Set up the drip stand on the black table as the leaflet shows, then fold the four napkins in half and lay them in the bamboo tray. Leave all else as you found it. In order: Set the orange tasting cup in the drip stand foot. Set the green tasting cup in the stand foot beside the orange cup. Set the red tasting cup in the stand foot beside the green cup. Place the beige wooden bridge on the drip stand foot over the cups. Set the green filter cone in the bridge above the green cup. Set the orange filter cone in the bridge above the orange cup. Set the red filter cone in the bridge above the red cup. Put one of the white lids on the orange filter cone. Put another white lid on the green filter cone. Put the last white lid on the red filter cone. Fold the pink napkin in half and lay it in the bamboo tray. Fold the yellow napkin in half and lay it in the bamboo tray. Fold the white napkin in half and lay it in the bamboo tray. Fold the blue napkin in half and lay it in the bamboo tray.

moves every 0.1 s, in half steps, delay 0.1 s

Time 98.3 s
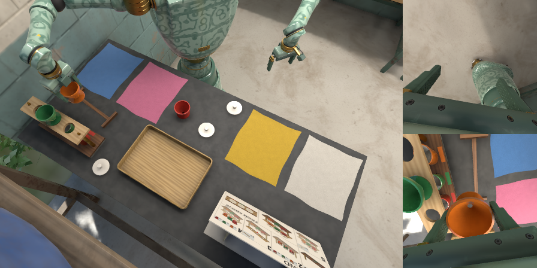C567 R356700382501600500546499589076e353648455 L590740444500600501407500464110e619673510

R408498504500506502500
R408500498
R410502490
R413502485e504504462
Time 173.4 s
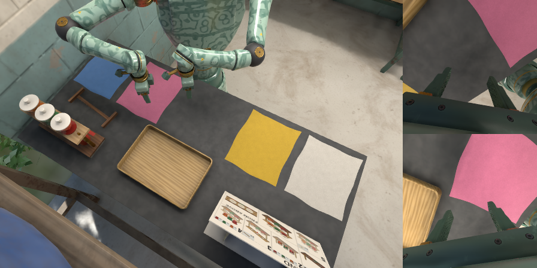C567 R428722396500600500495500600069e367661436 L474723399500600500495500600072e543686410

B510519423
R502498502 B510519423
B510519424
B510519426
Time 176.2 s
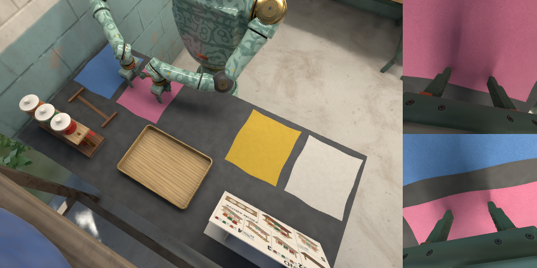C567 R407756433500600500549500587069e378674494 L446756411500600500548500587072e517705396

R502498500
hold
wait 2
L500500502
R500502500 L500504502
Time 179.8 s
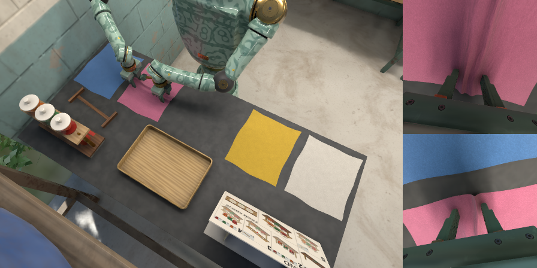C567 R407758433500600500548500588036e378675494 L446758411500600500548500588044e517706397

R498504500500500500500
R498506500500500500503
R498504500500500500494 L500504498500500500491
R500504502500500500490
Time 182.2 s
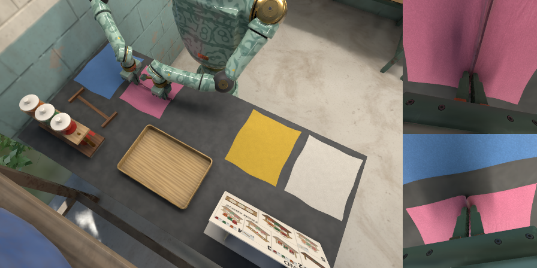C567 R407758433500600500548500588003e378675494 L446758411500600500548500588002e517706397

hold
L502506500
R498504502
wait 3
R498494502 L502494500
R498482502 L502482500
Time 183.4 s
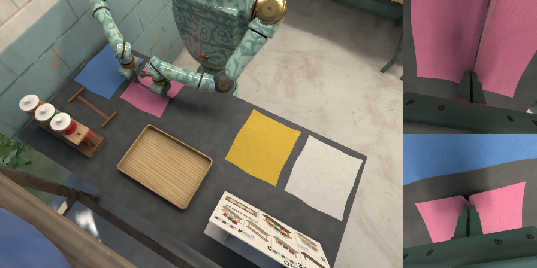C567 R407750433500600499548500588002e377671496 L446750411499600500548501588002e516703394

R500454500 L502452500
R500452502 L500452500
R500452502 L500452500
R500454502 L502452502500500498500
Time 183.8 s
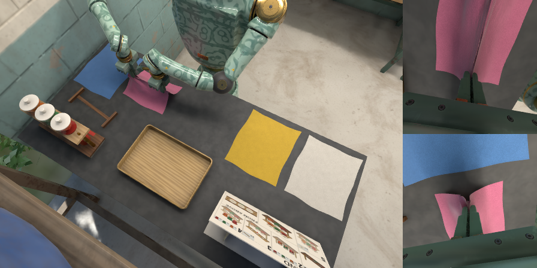C567 R407738433500600499548500588002e376667497 L446738411500600500548501588002e514697390

R500454500 L502452502e489472484
R500452500 L502454500
R500452500 L500454500
R500452500 L500452500
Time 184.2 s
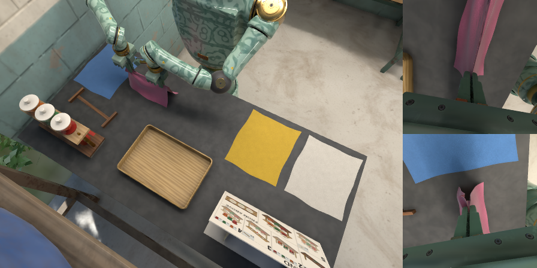C567 R407728433500600500548500588002e375663498 L446729411500600500548500588002e512690386

R500454502 L502452500
R500454502 L502452500
R500454500 L502454502e492464488
R500454500 L502456502e492466490
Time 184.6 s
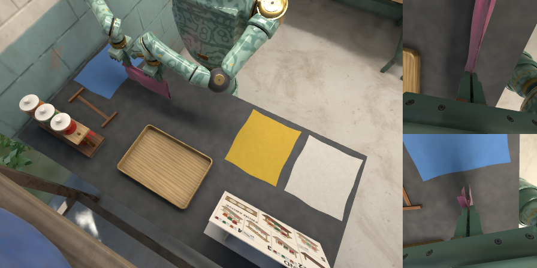C567 R407718433500600500548500588002e375659498 L446718411500600500548500588002e510681382

R500462502 L500462500e494470490
R500474502 L500472500
R500488500 L502486500
R500496500
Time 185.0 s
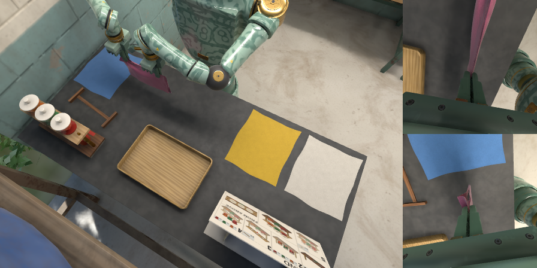C567 R407711433500600500548500588002e374657498 L446711411500600500548500588002e509676381

hold
hold
hold
hold
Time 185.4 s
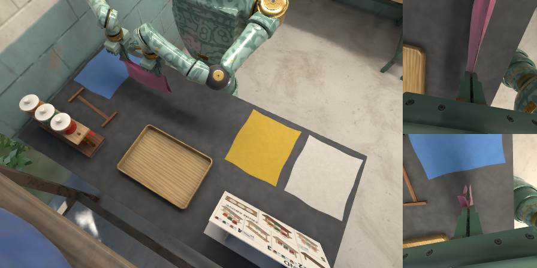C567 R407711433500600500548500588002e374657498 L446711411500600500548500588002e509676381

hold
hold
hold
hold
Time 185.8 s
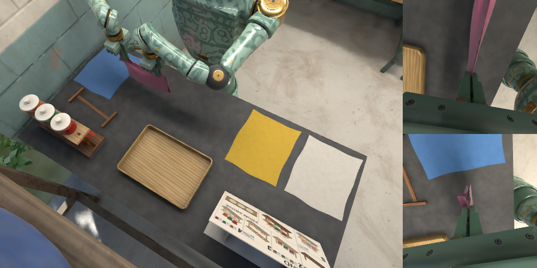C567 R407711433500600500548500588002e374657498 L446711411500600500548500588002e509676381

hold
hold
hold
hold
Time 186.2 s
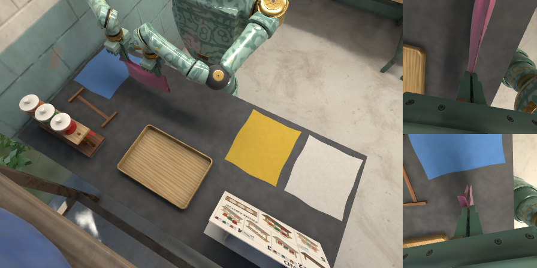C567 R407711433500600500548500588002e374657498 L446711411500600500548500588002e509676381

hold
hold
hold
R507498486498500502500 L507498486498500500500
R517496467494500504500 L517496467494500502500
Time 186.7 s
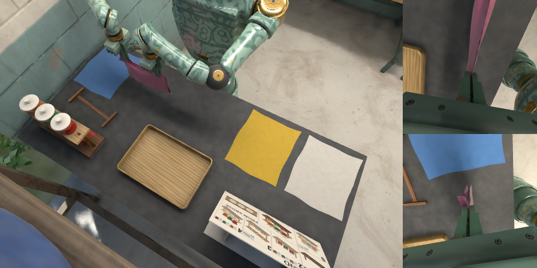C567 R407711433500600500548500587002e374657497 L446711410500600500548500588002e509676380

R528496447490500504500 L528496447490500506500e539490466
R533496435488500506500 L533496435488500506500e548488460
R533496429486500509500 L535496429486500507500
R531496427486500507500 L533498429486500507500
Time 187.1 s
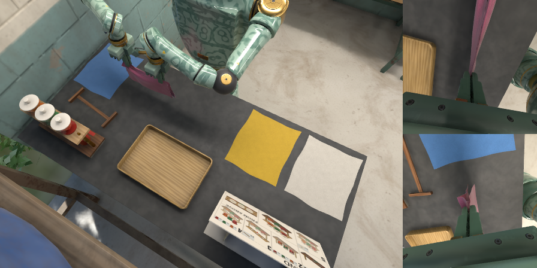C567 R413710420496600492548509587002e375659483 L452710398496600492548509587002e519675372

R529496427486500507500 L529498429486500507500
R527496427486500509500 L527496427486500507500
R525496425484500509500 L527496425486500507500e546522488
R523496423484500509500 L525498423484500507500
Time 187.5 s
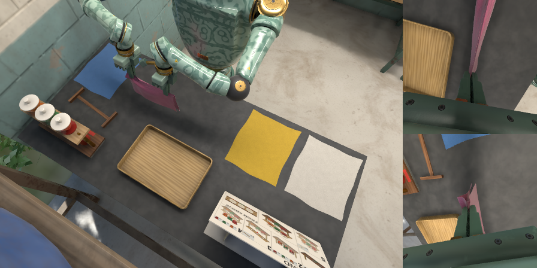C567 R419710404490598483547520586002e379660468 L458710381490598482547520586002e530678368

R521498423484500509500 L523500425484500507500
R519498423484500509500 L521498423484500509500
R519498421482500509500 L519498421482500509500
R517498421482500509500e528496451 L517498421482498509500e530532507
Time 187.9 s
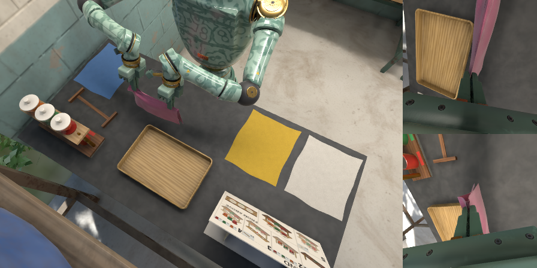C567 R424709386484595472546532583002e385661455 L463710364484595472546533583002e539684367

R513498421482500509500e528482453 L515498423482498509500
R513498419482500509500e532474451 L515500421482500509500
R511500422482500509500e534474455 L511500422482500509500
R509500422480500511500e536474457 L509500422482500509500e522518507
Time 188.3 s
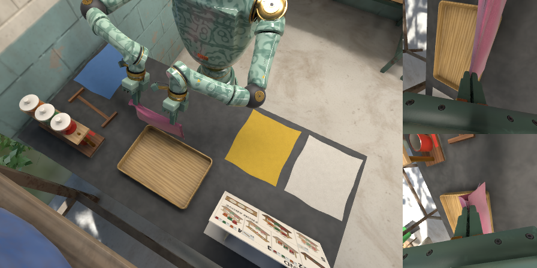C567 R427710369478589461543545578002e392656444 L466710346478589460543545578002e545689369

R505500422480500511500e538482458 L507500422482500511500e520516505
R503500420482500509500e540490458 L505500422482500511500
R499500418482500509500e542488460 L501500420480500511500
R495500420480500511500e543488464 L495502422480500511500
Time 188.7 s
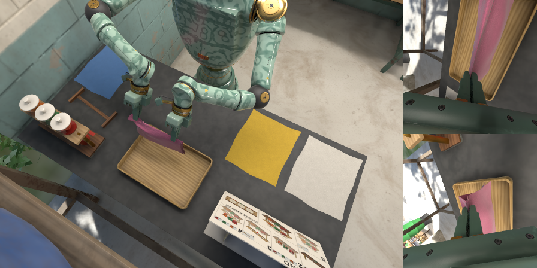C567 R428710348471581448539559571002e402653435 L467710326471580448539559570002e549691369

R491502422480500511500e543498468 L491502422480500511500
R485504423480500509500e545502468 L487502422480500511500
R481506423480500509500e549504466 L483504425482500511500
R479506425480500511500e551514468 L479506425482500511500
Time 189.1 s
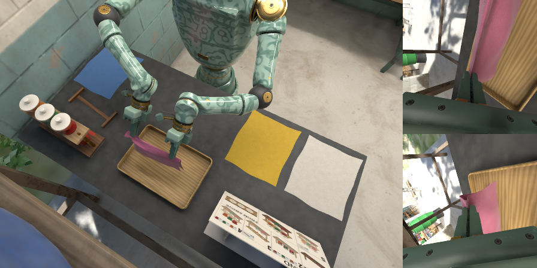C567 R426711333467572439535570563002e412652427 L465711311467572439535570563002e549689368

R475508425480500511500e555524470 L475508425480500511500
R471510427482500511500e559534476 L473508431482500511500
R476508443484500509500e551536480 L478506445484500509500
R480506461488500506500 L483504463488500506500
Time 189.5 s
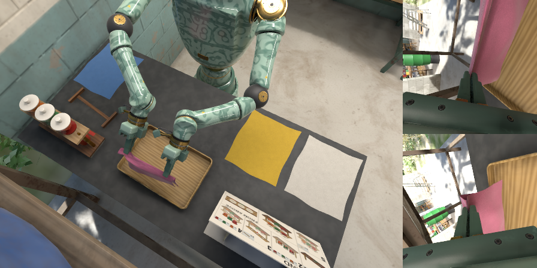C567 R421713317462561431529579553002e424659421 L460714295462561431530579553002e543687368

R489502482 L489502482
R494498496
hold
R498500502
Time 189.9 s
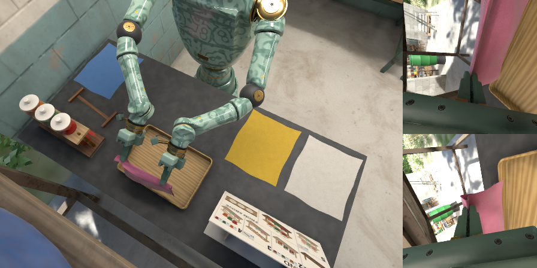C567 R419714313461558428528582550002e427661421 L458714291461558428528582550002e541686368

hold
hold
hold
hold
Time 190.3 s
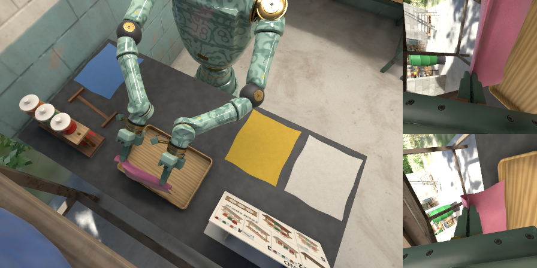C567 R419714313461558428528582551002e427661421 L458715291461558428528582550002e541686368

hold
hold
hold
hold
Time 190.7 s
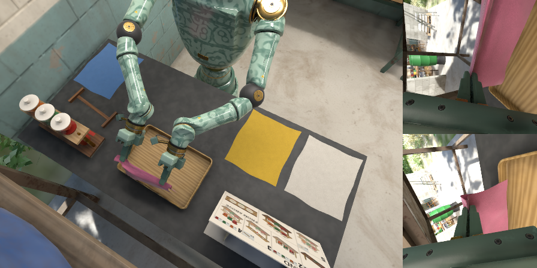C567 R419714313461558428528582551002e427661421 L458715291461558428528582550002e541686368

hold
hold
hold
hold
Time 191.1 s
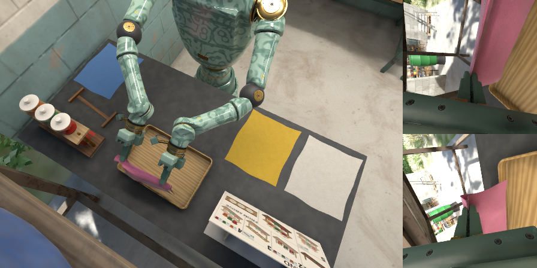C567 R419714313461558428528582551002e427661421 L458715291461558428528582550002e541686368

hold
hold
hold
hold
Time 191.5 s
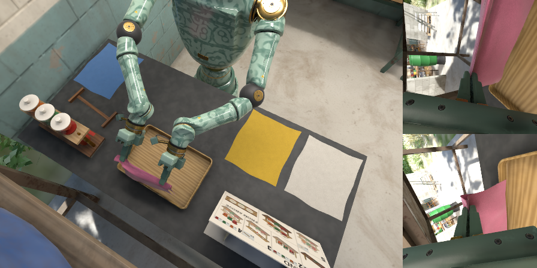C567 R419714313461558428528582551002e427661421 L458715291461558428528582550002e541686368

hold
hold
hold
R500506502 L502506500
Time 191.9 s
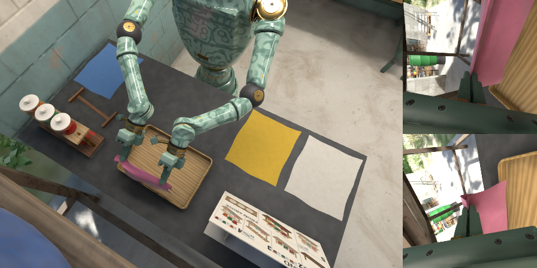C567 R419714313461558428528582551002e427661421 L458715291461558428528582550002e541686368

R500514502 L502514502
R500524502 L502524504
R502530504500502500500 L502530504
R504534508502500500500 L504532506502500500500
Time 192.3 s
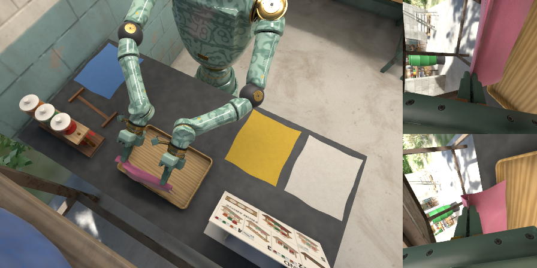C567 R419718313461558429528582551002e429665421 L458719292461558429528582550002e541688369

R506532510502500500500 L504534510
R506530512504500498500e506506500 L506532512504500498500
R509530516504500496500 L509530516504500496500
R511526520504500498500 L511528522504500496500
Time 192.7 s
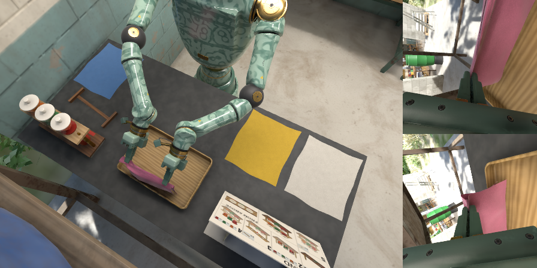C567 R420726315462560430529580552002e429667421 L459726294461560430529580552002e542691370

R511526526506500498500 L513524524506500498500
R513522526506502496500 L513522524506498498500
R515520525506500498500 L515522525504500498500
R513520528506500498500 L515520527504500498500
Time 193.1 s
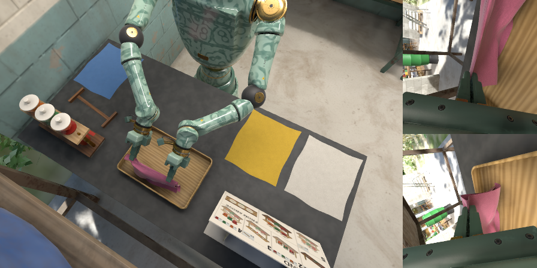C567 R423732320463564432531577555002e426667422 L462732299463563432531577556002e546695372

R513518528504500498500 L515520527506500498500
R513520528504500498500 L513520526506500496500
R515522527506500498500 L513520526504500496500
R515522527506502498500 L515520525504500498500
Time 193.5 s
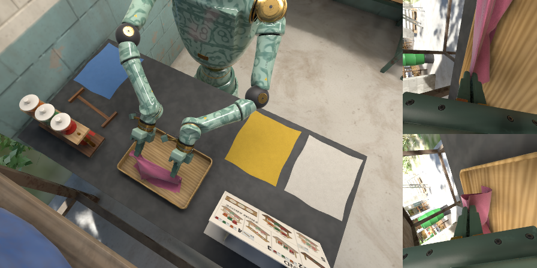C567 R426736326464567435532575558002e423667423 L465737305464567435533574558002e550698373

R515522525504500498500 L515522525504500498500
R513522526504500498500 L515522525504500498500
R511522526506500496500 L513522526506500498500
R513520526506500496500 L513520526506500498500
